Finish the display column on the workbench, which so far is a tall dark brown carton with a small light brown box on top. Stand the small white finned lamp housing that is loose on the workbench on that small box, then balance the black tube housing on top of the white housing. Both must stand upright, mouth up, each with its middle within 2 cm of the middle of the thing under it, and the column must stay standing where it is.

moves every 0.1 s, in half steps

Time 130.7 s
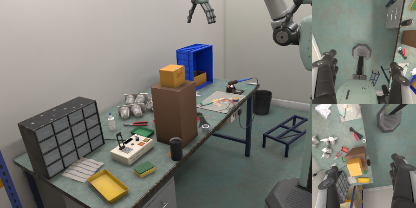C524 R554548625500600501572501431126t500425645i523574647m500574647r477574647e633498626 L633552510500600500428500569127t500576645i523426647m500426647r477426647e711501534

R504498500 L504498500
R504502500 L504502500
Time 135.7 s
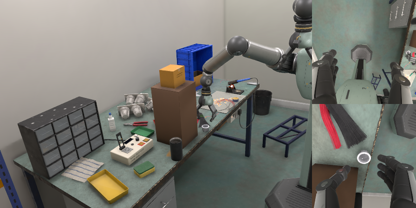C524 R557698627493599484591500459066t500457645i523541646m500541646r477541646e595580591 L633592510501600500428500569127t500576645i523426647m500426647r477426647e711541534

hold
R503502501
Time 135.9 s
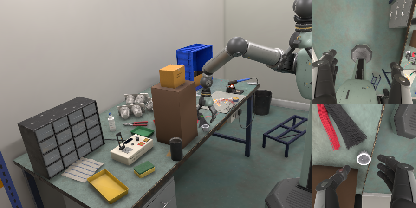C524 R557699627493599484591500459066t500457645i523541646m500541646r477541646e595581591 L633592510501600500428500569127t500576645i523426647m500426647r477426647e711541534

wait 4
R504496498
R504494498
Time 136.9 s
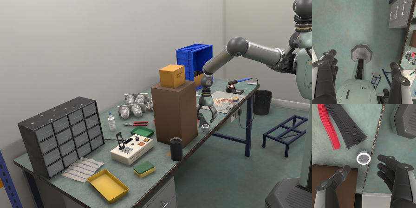C524 R557699627493599485591500459066t500457645i523541646m500541646r477541646e595581590 L633592510501600500428500569127t500576645i523426647m500426647r477426647e711541534

R502518499
R501532497
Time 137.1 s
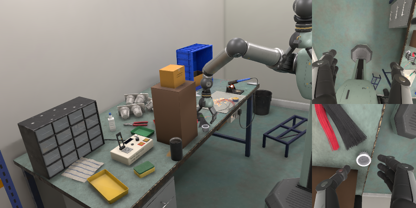C524 R557702627493599485591500459066t500457645i523541646m500541646r477541646e594583591 L633592510501600500428500569127t500576645i523426647m500426647r477426647e711541534

R500544496498498501500
R500544496
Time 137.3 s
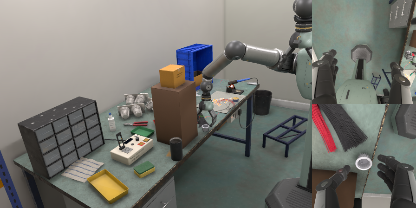C524 R557707626493598484591500459066t500457645i523541646m500541646r477541646e592586591 L633592510501600500428500569127t500576645i523426647m500426647r477426647e711541534

R501536497t500502500i500498500m500498500r500498500
R501526497t500505500i500495500m500495500r500495500
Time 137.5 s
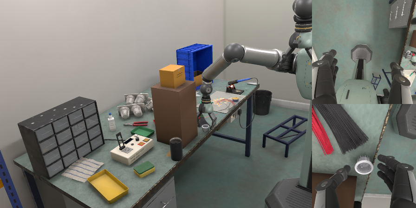C524 R557711626493598484591500460065t500457645i523541646m500541646r477541646e591589592 L633592510501600500428500569127t500576645i523426647m500426647r477426647e711541534

R504516498t500509500i500491500m500491500r500491500
R502506499t500511500i500489500m500489500r500489500
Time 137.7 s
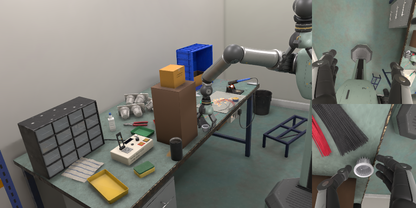C524 R557713626493598484591500460056t500462645i523536646m500536646r477536646e590591592 L633592510501600500428500569127t500576645i523426647m500426647r477426647e711541534

Rt500512500i500488500m500488500r500488500
Rt500512500i500488500m500488500r500488500
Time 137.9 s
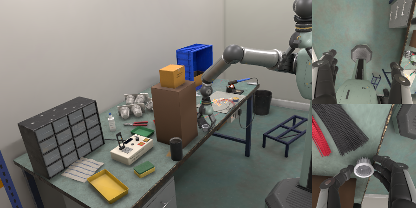C524 R557713626493598484591500460042t500468645i523529647m500529647r477529647e590591592 L633592510501600500428500569127t500576645i523426647m500426647r477426647e711541534

Rt500503500i500499500m500499500r500499500
Rt500506498i500497499m500497499r500497499
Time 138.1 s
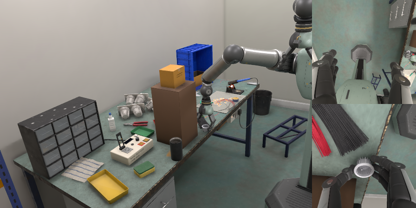C524 R557713626493598484591500460037t500471645i523526647m500527647r477526647e590591592 L633592510501600500428500569127t500576645i523426647m500426647r477426647e711541534

Rt500509498i500497499m500496499r500497499
Rt500510497i500494499m500494499r500494499
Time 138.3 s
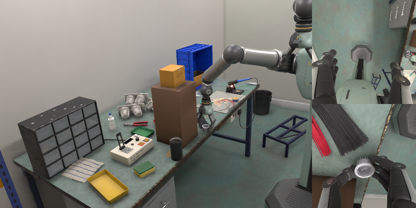C524 R557713626493598484591500460034t500474644i523524646m500527646r477524646e590591592 L633592510501600500428500569127t500576645i523426647m500426647r477426647e711541534

Rt500508498m500494499
R503496501m500491499
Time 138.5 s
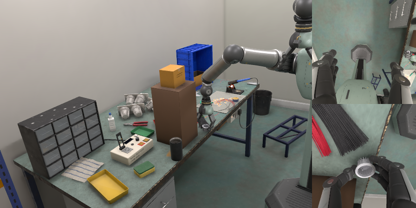C524 R557713626493598484591500460033t500476644i523521646m500527647r477522646e590591592 L633592510501600500428500569127t500576645i523426647m500426647r477426647e711541534

R503484501t500507499i500498500m500490498r500497500
R503470501i500498500e507476501
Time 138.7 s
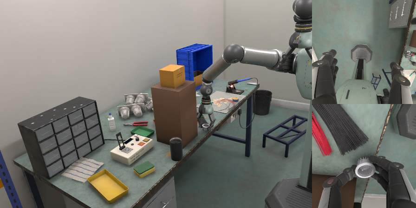C524 R557711626493598484591500460033t500476644i523520646m500527647r477521646e591590592 L633592510501600500428500569127t500576645i523426647m500426647r477426647e711541534

R501450502500502500500m500490498
R497434503500504500500t500508498m500489497r500497499
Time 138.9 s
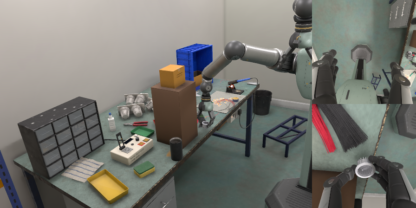C524 R556705626493598484591500458033t500476644i523519646m500527647r477521646e592586592 L633592510501600500428501569127t500576645i523426647m500426647r477426647e711541534

R494414505500506500500
R492402510500510500500
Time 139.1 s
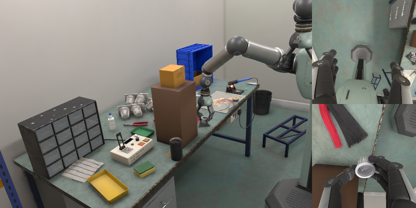C524 R555696627492598484590500456033t500476644i523519645m500527647r477520646e595580591 L633592510501600500428500569127t500576645i523426647m500426647r477426647e711541534

R488394512500514500500t500507498i500499500m500489498r500499500
R487392515500516500500
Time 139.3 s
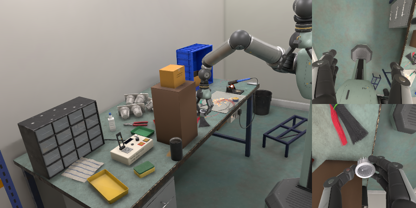C524 R554684628491598485587500451033t500476644i523519645m500527647r477520646e599573592 L633592510501600500428500569127t500576645i523426647m500426647r477426647e711541534

R485392516500518500500
R483392517499520498500t500506499m500490498e538442520
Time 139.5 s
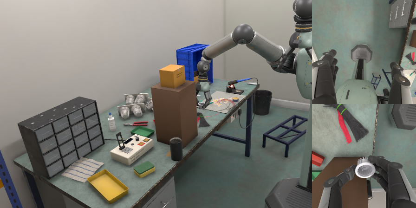C524 R552672630490598485583500445033t500476644i523518645m500527647r477521646e603567592 L633592510501600500428500569127t500576645i523426647m500426647r477426647e711541534

R484394514499520498500i500501500m500492498e539446522
R484394514500520500500t500505499e538450520
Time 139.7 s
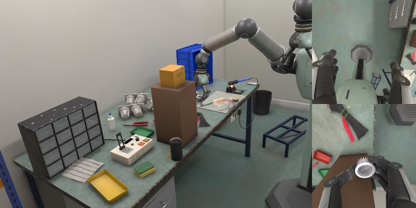C524 R550661632489598486579500438033t500476645i523519645m500527647r477521646e607561595 L633592510501600500428500569127t500576645i523426647m500426647r477426647e711541534

R484392512500522500500
R485392511500524500500t500505499r500499500
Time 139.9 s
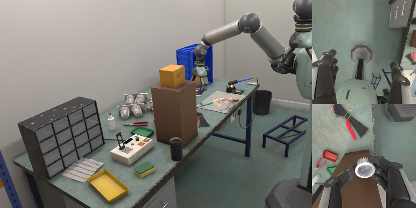C524 R548649633488598487573500432033t500476645i523519646m500527647r477521646e612555597 L633592510501600500428500569127t500576645i523426647m500426647r477426647e711541534

R485394511500524500500t500504499
R485394509500524500500i500501500
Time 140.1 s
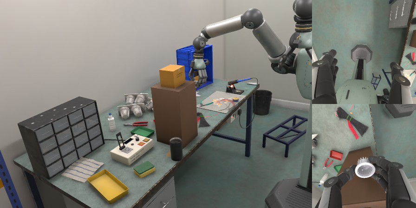C524 R546637634487598488566500425033t500475645i523519646m500527647r477521646e616551600 L633592510501600500428500569127t500576645i523426647m500426647r477426647e711541534

R483394510500522500500
R483392510500522500500
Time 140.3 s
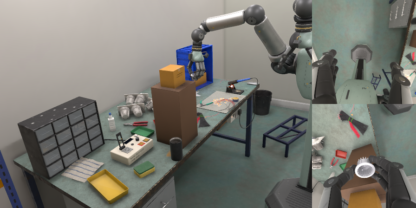C524 R543626635486598490560500420033t500475645i523520646m500527647r477521646e620547604 L633592510501600500428500569127t500576645i523426647m500426647r477426647e711541534

R481392507500524500500m500491498
R478396499500524500500
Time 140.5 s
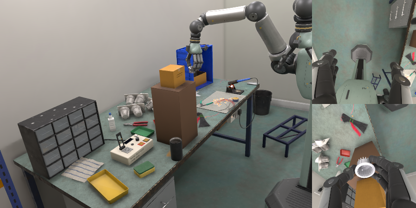C524 R541614636485598491552500415033t500475645i523520646m500527647r477521646e623543610 L633592510501600500428500569127t500576645i523426647m500426647r477426647e711541534

R471400489500522500500
R460406481500520500500
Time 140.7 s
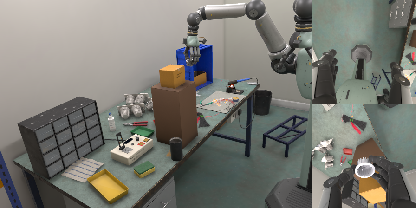C524 R537603635485599493545500411033t500475645i523520646m500527647r477521646e625542617 L633592510501600500428500569127t500576645i523426647m500426647r477426647e711541534

R453422471500518500500
R448442460500516500500t500505499
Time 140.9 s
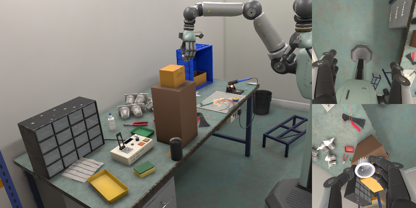C524 R532596631484599494539500408033t500475645i523520646m500527647r477521646e623543624 L633592510501600500428500569127t500576645i523426647m500426647r477426647e711541534

R441460444498516501500
R437476435498516501500
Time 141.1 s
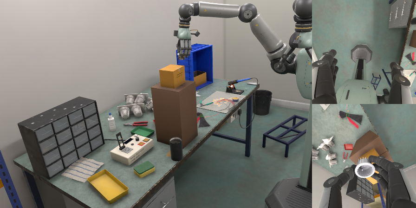C524 R525592625484599494533500406033t500475645i523520646m500527647r477521646e619546628 L633592510501600500428500569127t500576645i523426647m500426647r477426647e711541534

R438488434501512502500
R444498440501510502500
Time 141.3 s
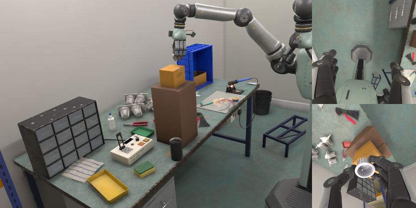C524 R517591618484599495529500404033t500475645i523520646m500527647r477521646e612551627 L633592510501600500428500569127t500576645i523426647m500426647r477426647e711541534

R453508451
R465516463
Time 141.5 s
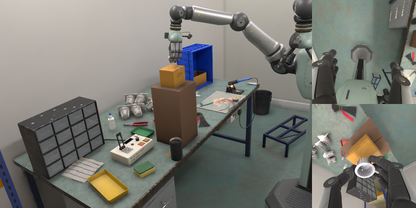C524 R512593612484599496527500404033t500475645i523520646m500527647r477521646e607556625 L633592510501600500428500569127t500576645i523426647m500426647r477426647e711541534

R481520478
R495518489
